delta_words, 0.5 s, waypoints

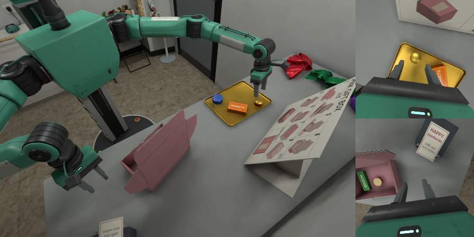R -300 514 186, 14 98 -11, -65 1 -76, 41. L 351 609 645, 15 98 -15, -71 0 -71, 59. Base. Camera 695, -7 77 63, 100 9 0

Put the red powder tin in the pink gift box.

R right 1 down 1 tipaway 0 L right 8 down 60 near 10 B500500500
